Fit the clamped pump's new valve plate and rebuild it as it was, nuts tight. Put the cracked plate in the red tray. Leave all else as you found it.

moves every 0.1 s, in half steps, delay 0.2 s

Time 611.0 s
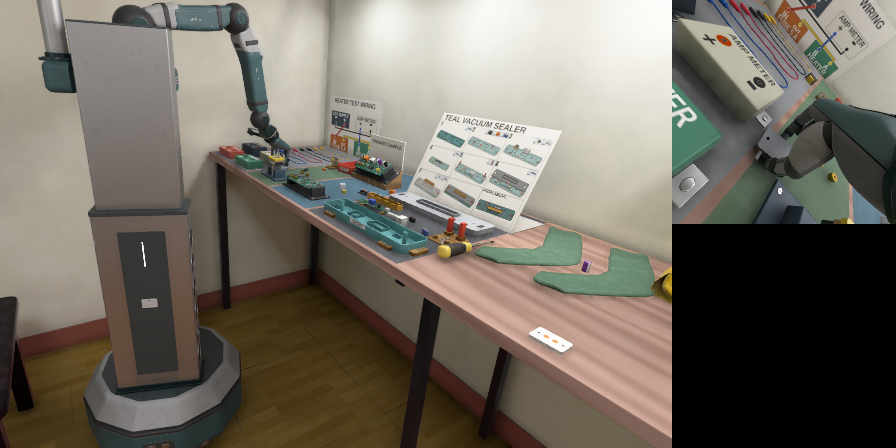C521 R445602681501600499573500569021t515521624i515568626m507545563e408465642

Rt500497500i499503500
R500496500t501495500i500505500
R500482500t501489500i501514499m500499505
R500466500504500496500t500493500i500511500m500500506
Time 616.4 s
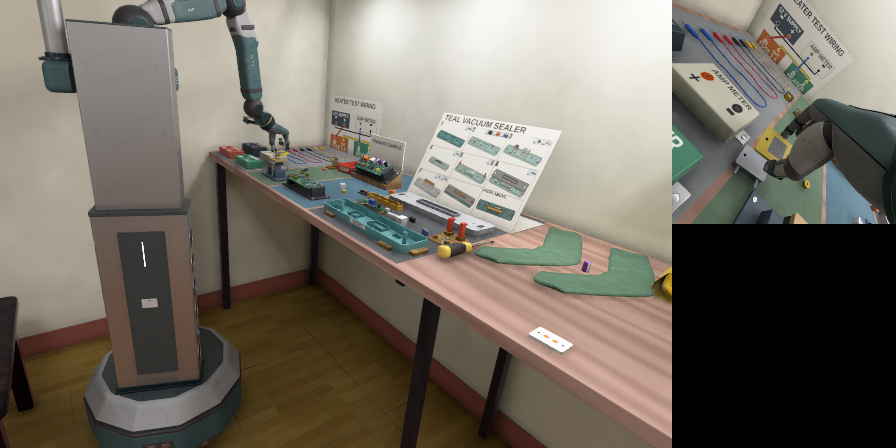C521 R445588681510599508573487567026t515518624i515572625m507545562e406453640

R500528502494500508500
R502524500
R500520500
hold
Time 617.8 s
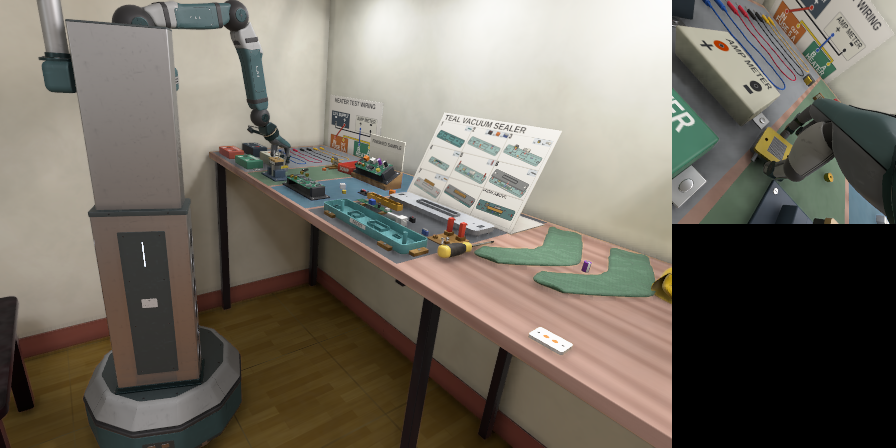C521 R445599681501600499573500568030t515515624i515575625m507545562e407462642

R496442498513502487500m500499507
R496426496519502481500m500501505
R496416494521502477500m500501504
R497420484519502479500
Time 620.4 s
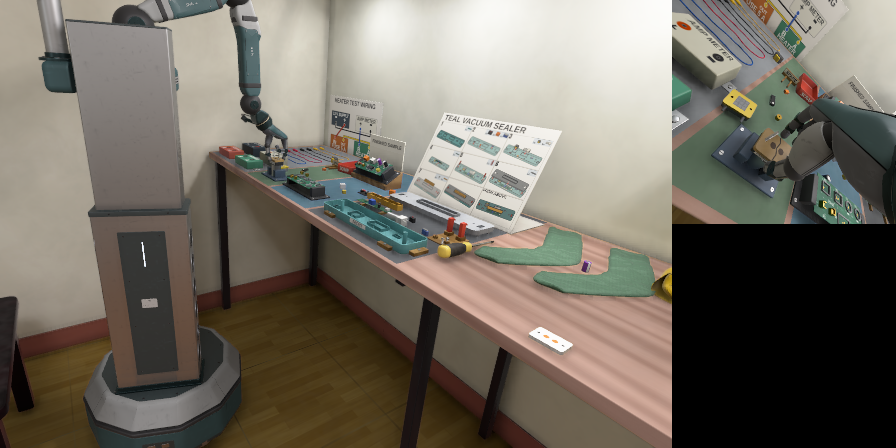C521 R444586652500600499583500555027t515518624i515574625m507544574e412446628

Rt500501500i500499500
Rt500505499i501495499m500500499
Rt500509498i501491498m500500497
Rt500510498i501490498
R500498500t501511498i501489498m500500497
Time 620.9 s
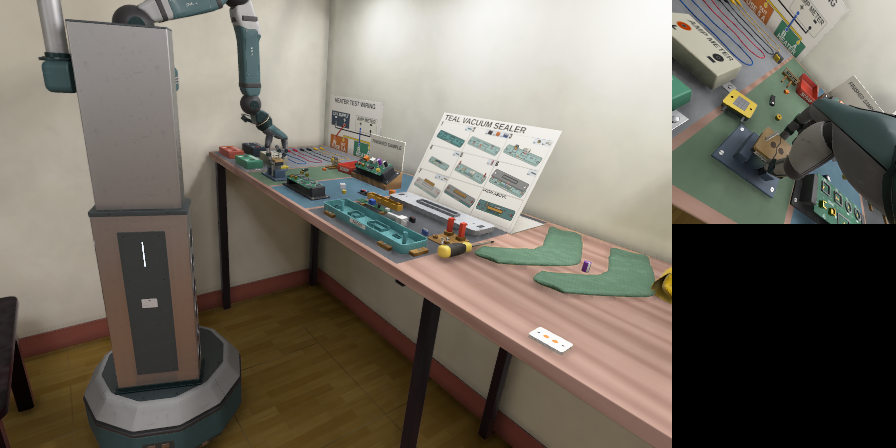C521 R444586652500600499583500555023t515520624i515572625m507544573e412446628

R500492500m500500497
R500480500m500500497
R500466500m500500497
R500458500
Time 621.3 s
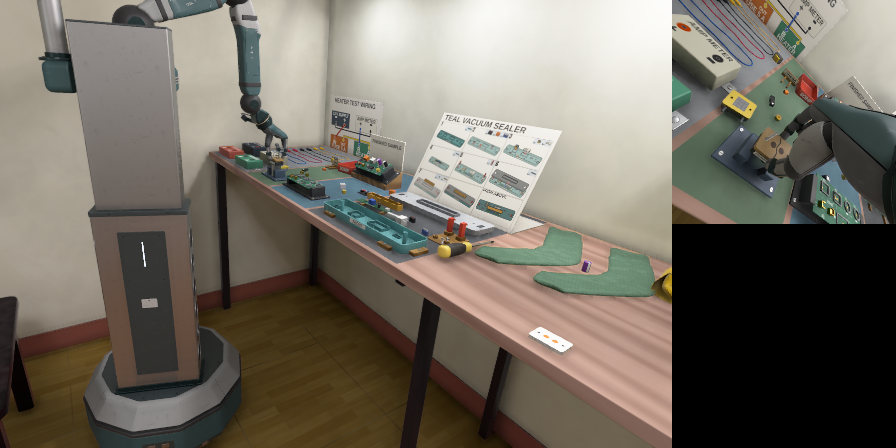C521 R444585652500600499583500555022t515520624i515571625m507544569e411445628

R500456500i501490498m500500497
R504458504502500498500
R509464511502500494500m500500497
R523474525507498488500
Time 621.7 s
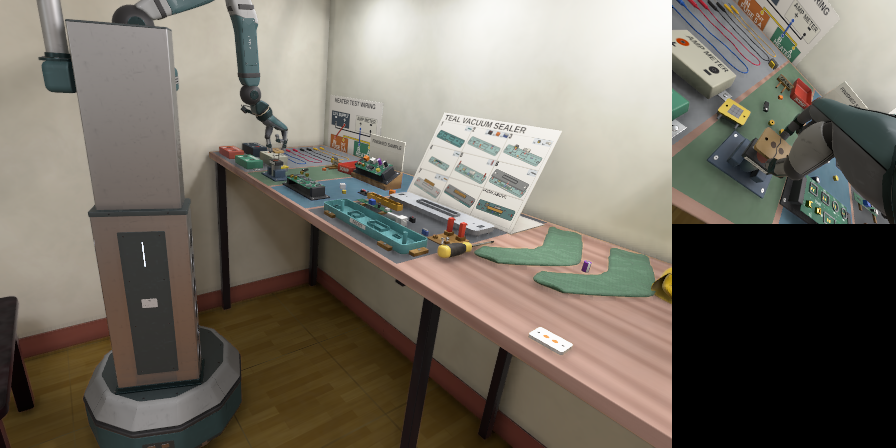C521 R444576653501600499583500555022t515520624i515571625m507544566e408438626

R538484540513498481500
R551488553517498475500m500501499
R557492561520496473500
R564500570517496475500
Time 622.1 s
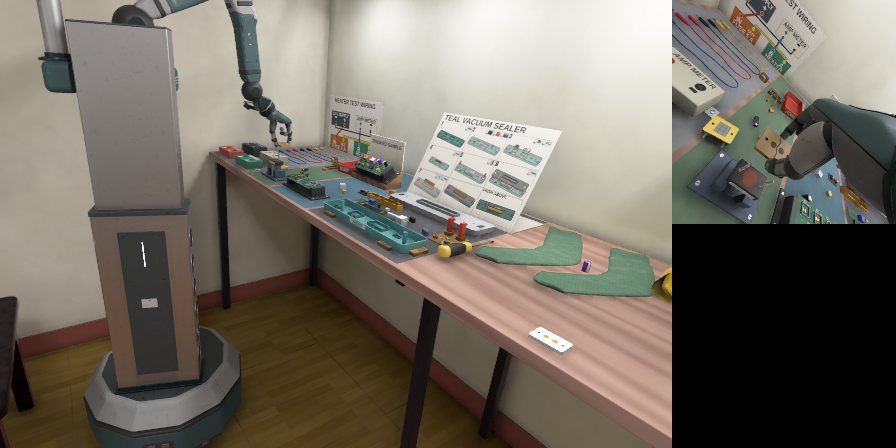C521 R452571661513599508582485556022t515520624i515571625m507544564e407437627

R568510576515496481500
R572522580509496490500
R570530576502496498500
R562534568498496502500
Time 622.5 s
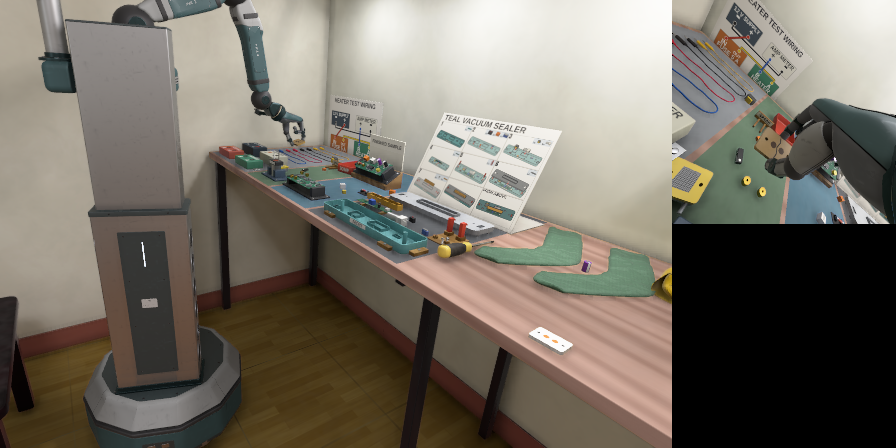C521 R464572675525595518577469555023t515520624i515571625m507545563e409445630

R555534559496498506500
R547536551494498508500
R543538547493498510500
R534534536494498508500
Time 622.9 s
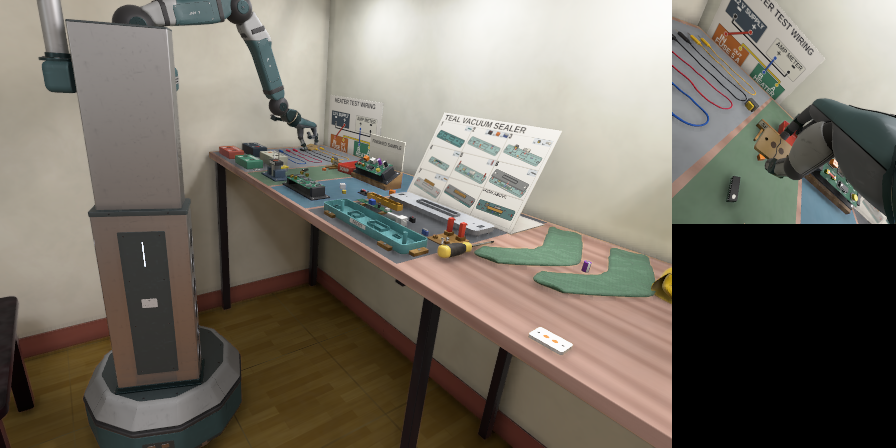C521 R478580690521596516577473558023t515520624i515571625m507545563e412460635

R524524527496500506500
R513512515498500504500
hold
hold
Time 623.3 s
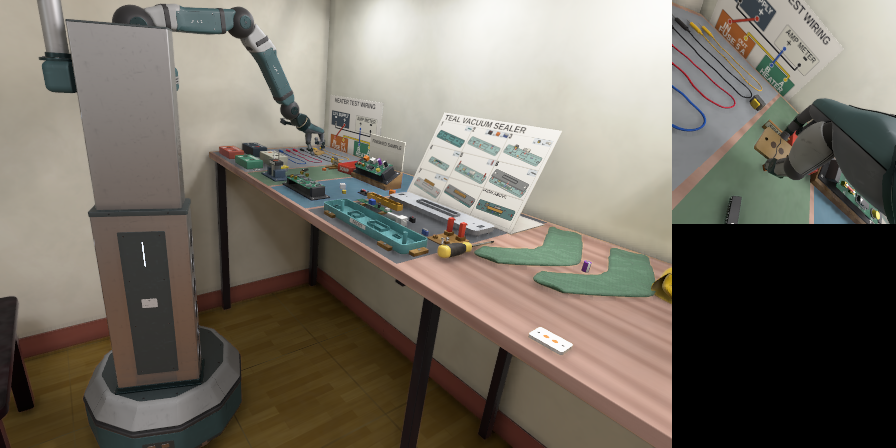C521 R483585695517598513578479559023t515520624i515571625m507545563e413468637

hold
hold
B506500494
B517500484
B531499471
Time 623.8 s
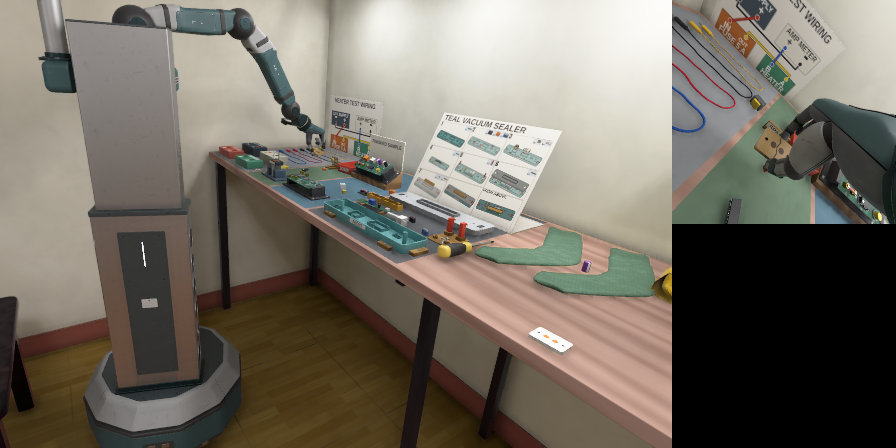C521 R483585696516598513578479559023t515520624i515571625m507545563e413469637

R500502504 B542499461
R502502502 B552498453
B559497446
B564496440
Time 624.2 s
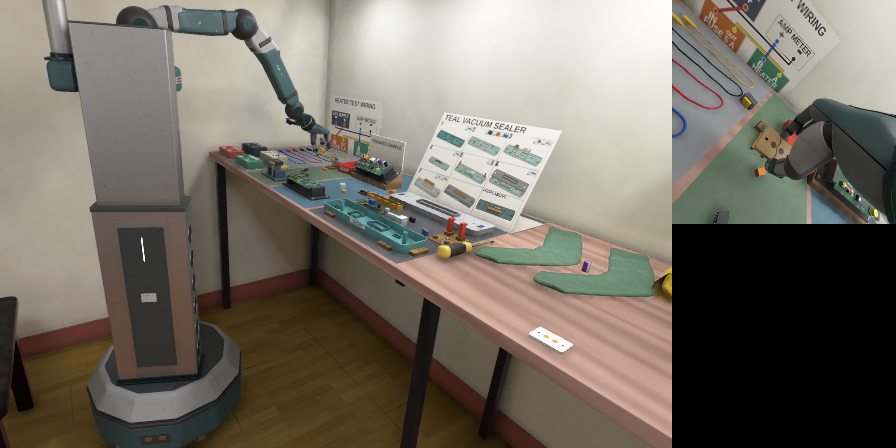C521 R490585696517598511582479554023t515520624i515571625m507545563e415469643

B567496439
R502502500 B567496440
B564496442
R500500498 B559497447
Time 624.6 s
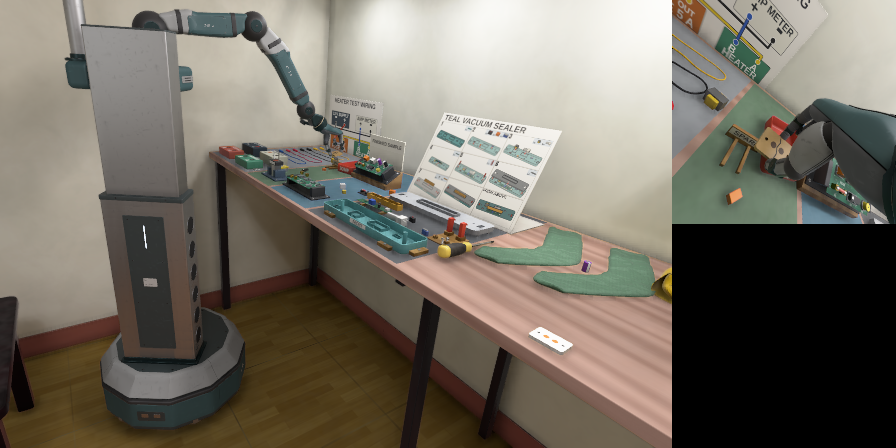C521 R505585696519598508590479539023t515520624i515571625m507545563e423469657

B551498455
B542498463
B530499471
B518499484
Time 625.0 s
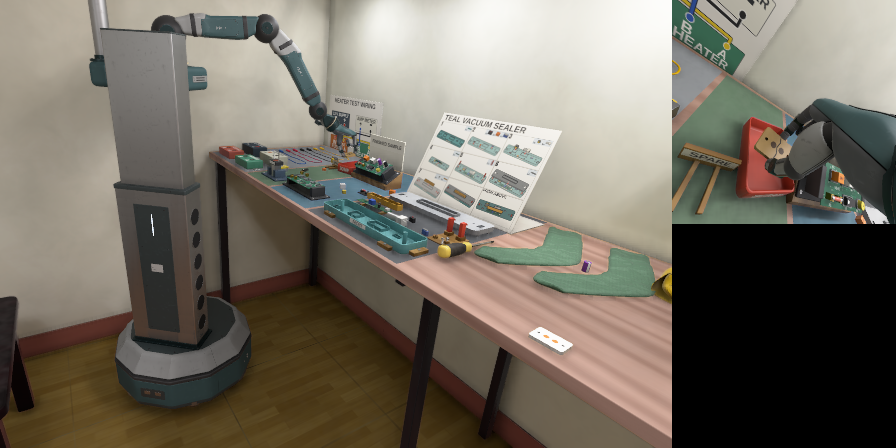C521 R519585695520598505595479525023t515520624i515571625m507545563e431469669

R498498500
hold
hold
hold
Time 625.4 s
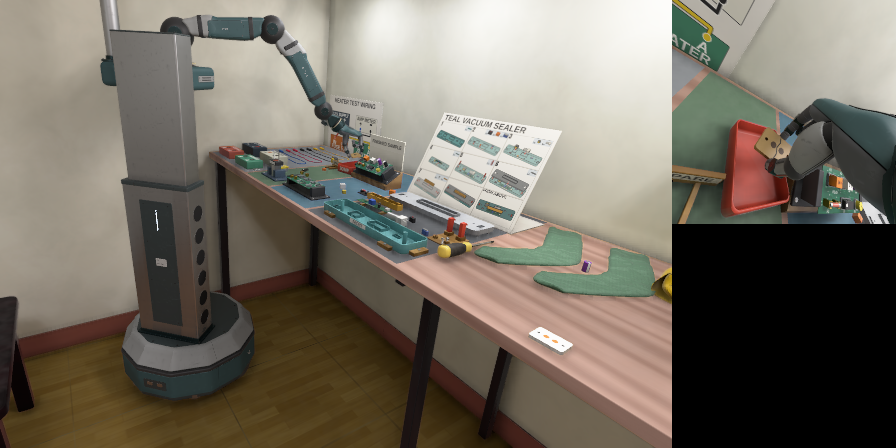C521 R524585695520598504596479519023t515520624i515571625m507545563e435469673

hold
hold
hold
R500504498500500504500
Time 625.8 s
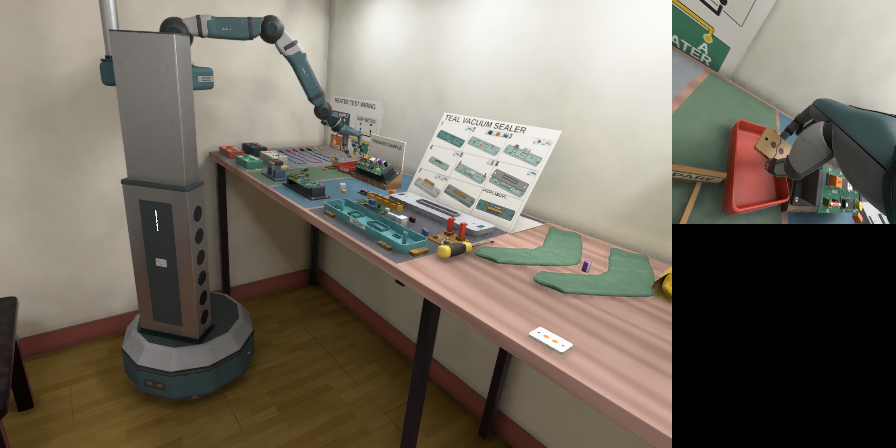C521 R524585695520598504596479519023t515520624i515571625m507545563e435469673

R502512500497500510500
R504522498495500516500
R506528498495498522500
R504536496495498524500
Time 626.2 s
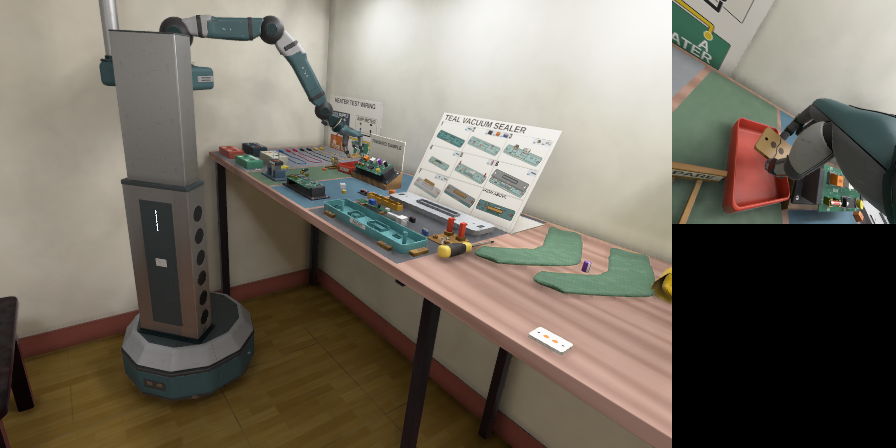C521 R524586694517598503597483519023t515520624i515571625m507545563e435470673

R504542498495498520500
R502542498497500512500
R500536500
R500528500
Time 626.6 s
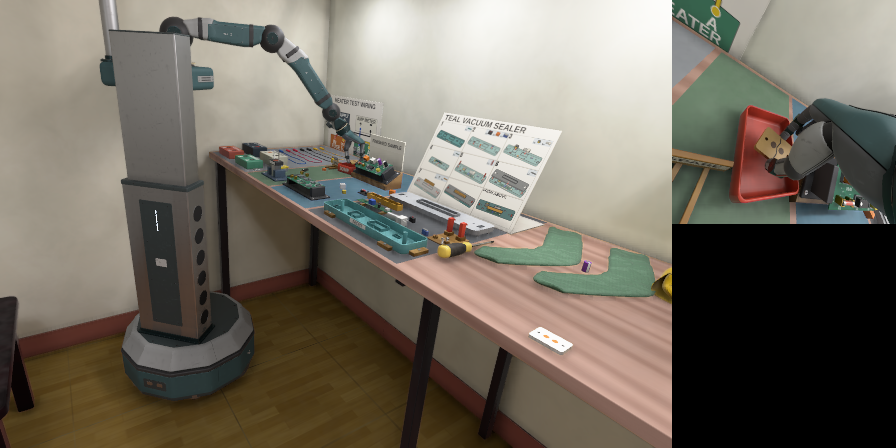C521 R524595693501600499598500521023t515520624i515571625m507545563e436481672

R500522500
R500512500
hold
hold
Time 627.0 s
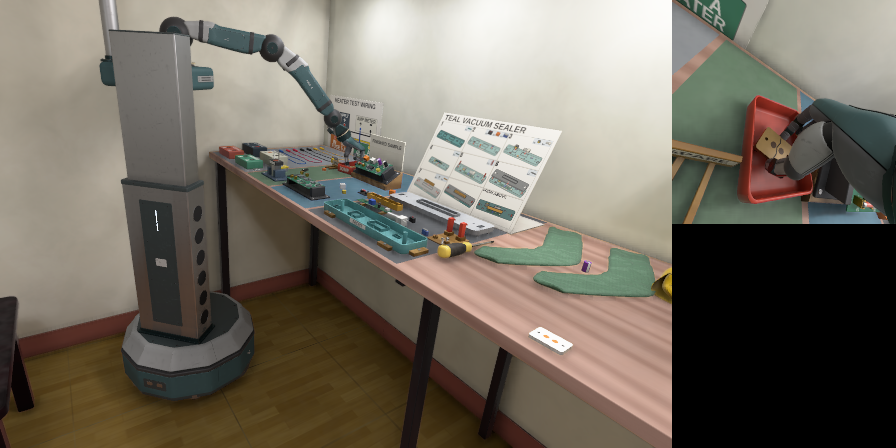C521 R524601693500600499598500521023t515520624i515571625m507545563e435486672

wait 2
Rt500508499i501492499
Rt500503500i500497500
Rt500499500i500501500
R500496500t500497500i500503500
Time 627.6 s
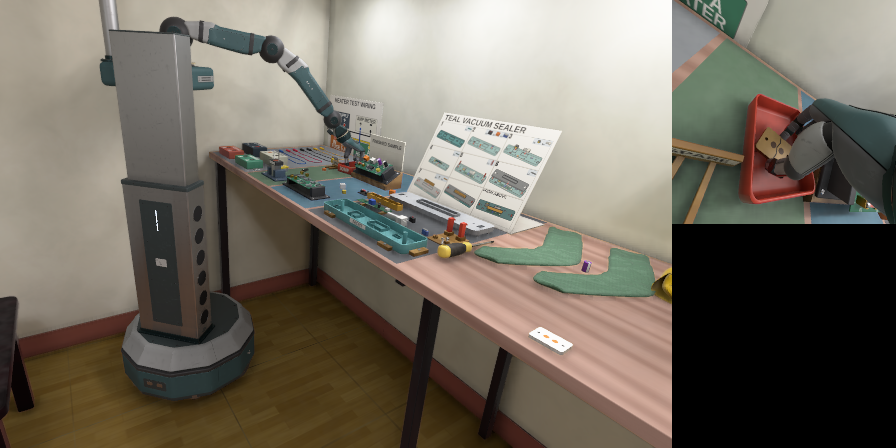C521 R524601693500600499598500521023t515520624i515571625m507545563e435486672

R500482500t500496500i500504500
R500466500
R498452500500500496500t500499500i500503500m500499503
R496446500503500490500m500499507
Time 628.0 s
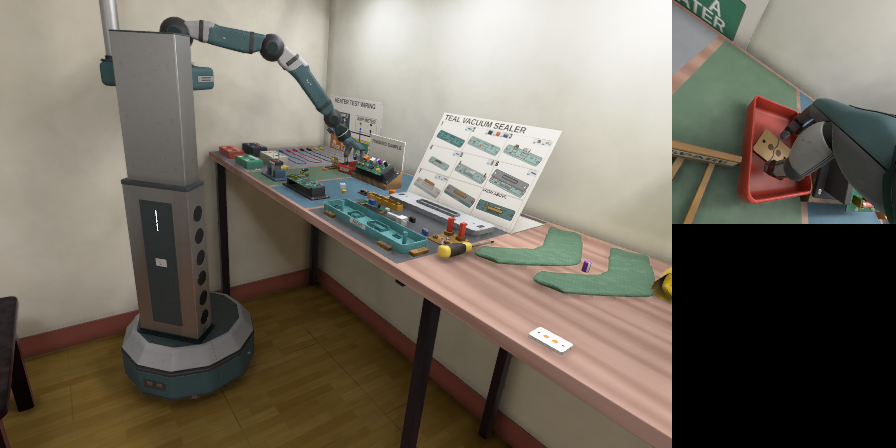C521 R524597693500600499598500521029t515516624i515575626m507545563e436482672

R496448500505502482500m500498507
R496456500505502476500m500500506
R496468498505502478500m499500505
R498478500505500482500
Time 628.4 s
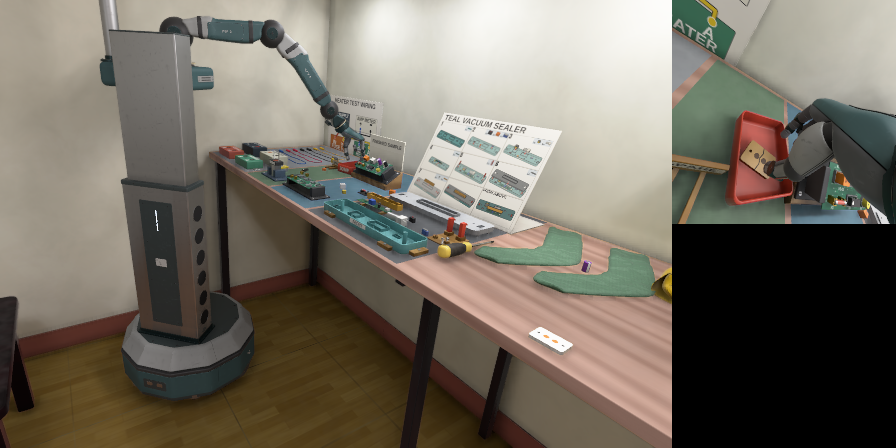C521 R524588694510600502598490520029t515516624i515577625m507543570e435473672

R500488500503500490500
hold
hold
hold
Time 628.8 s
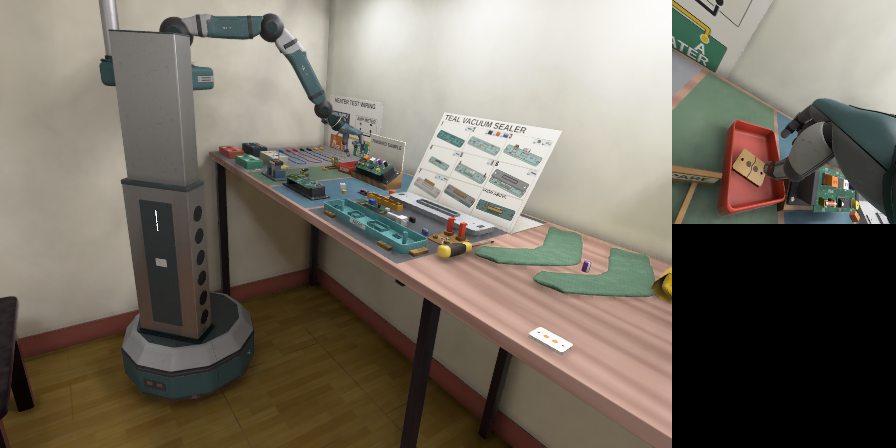C521 R524584693520598504596479519029t515516624i515577626m506543574e435468672

Rt500499500i500502500
Rt500493501i500509501
Rt500483501i500518501
Rt500476500i500523499
Rt500478498i500519497
hold
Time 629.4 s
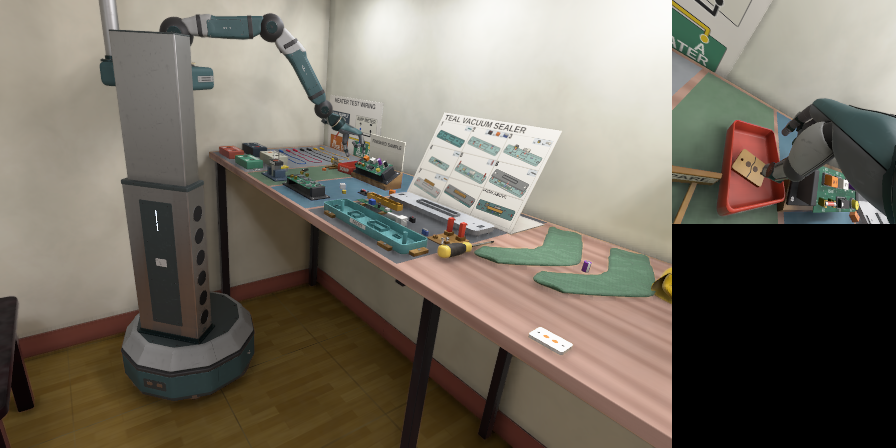C521 R524584693520598504596480519041t515509625i515587627m506543574e435468672

hold
hold
Ri501500500
R494500492500502500500t500515501i500488501
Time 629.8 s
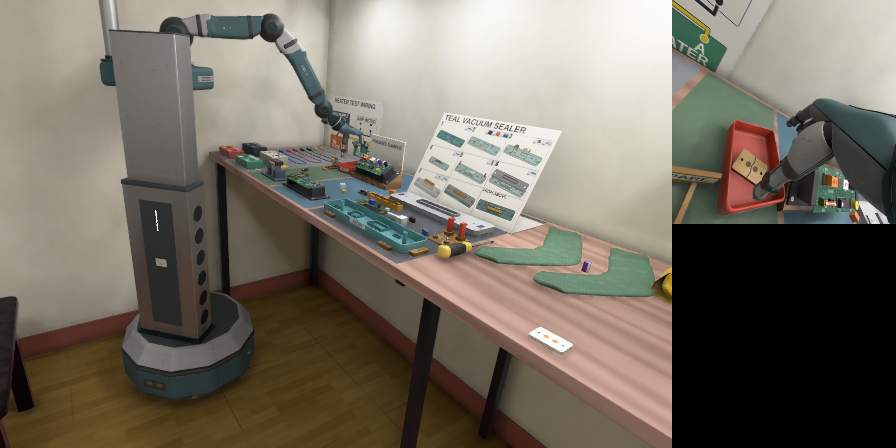C521 R524584693520598504596480519071t515488623i515605624m506543574e435468672

R485500475500504498500t500517500
R472498456500506498500t500515498i500488500
R460498438500510498500t500510492i500488489
R448500425500512498500t501511485i501486484
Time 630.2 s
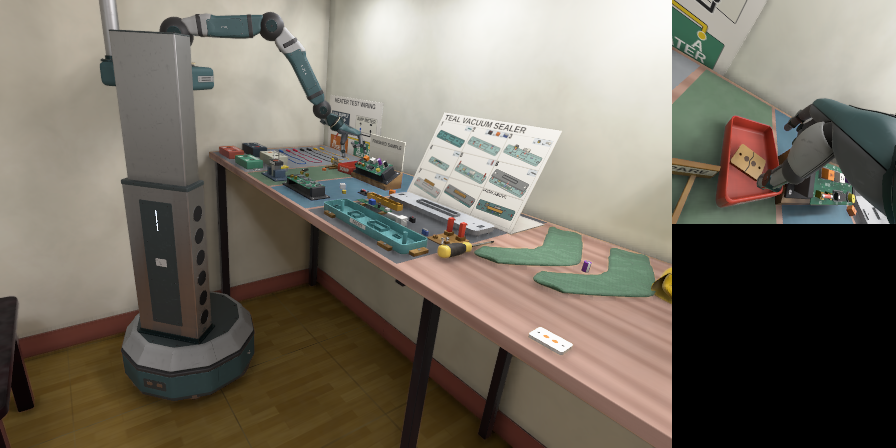C521 R522584690521598504596479517051t515502624i515594625m506543574e435467671

R443500419500512496500t501509493i500493496
R437500416500514496500t500505498i501497499m500500498
R433502416500514498500t500502495i501499494m500500501
R430502420500514498500t499501496i500499497m501500500
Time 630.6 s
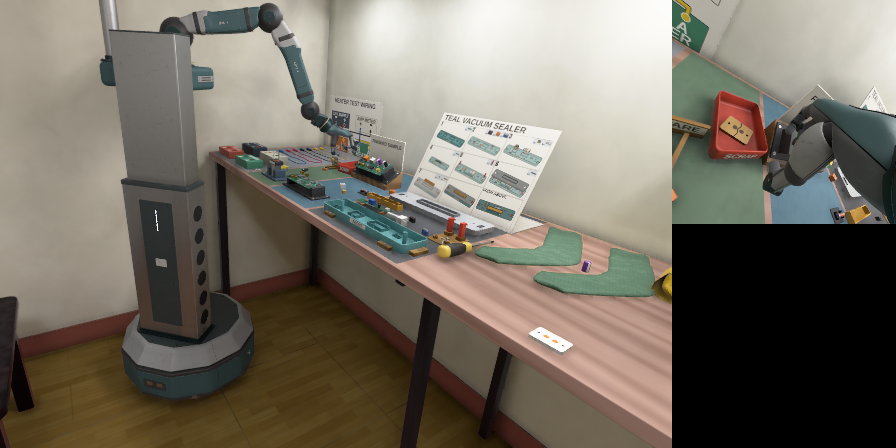C521 R512583675524597502597476509033t516514613i515581616m506543574e435460665

R428502422500514496500t500503496i500498499m500500498
R424500426500514496500t499498501i499501500m500501500
R420500427498514498500t500500501i500498498m500501500
R422500433498514498500t500502500i500496497m500500498
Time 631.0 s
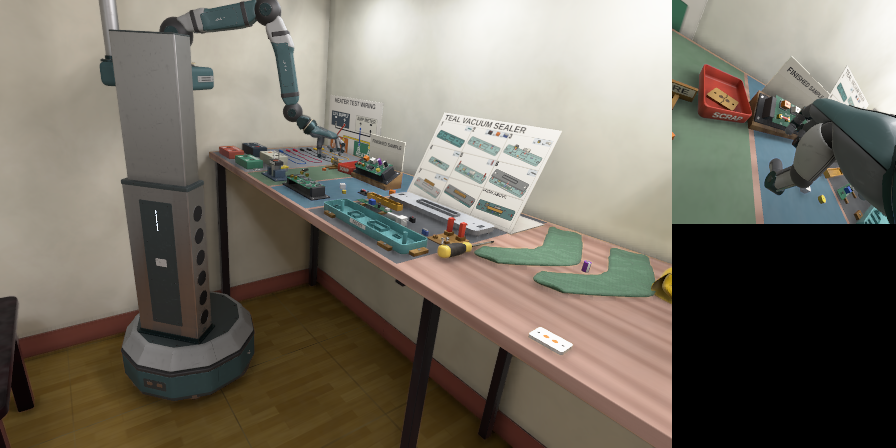C521 R497584658526596500596474499029t516517609i516578613m506543572e434455656

R425500440500514496500t500499500i500502500m500500501
R437502452500512498500t500501499i500501500m500499500
R452502465500508498500t500497500i500503500m500500502
R469502478498506500500t500501500i500498499m501500500
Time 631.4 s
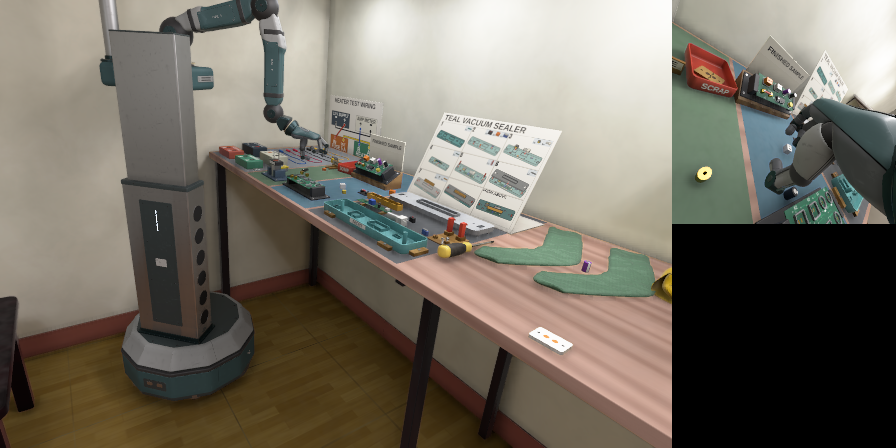C521 R481583645529596497595471489029t515516610i516577611m506544573e433453648

R485502489t500503500i500496499m500500497
R496500496t500505499i500495498
R500500498500500500500m500500497
Rt501503498i501497497m500500497
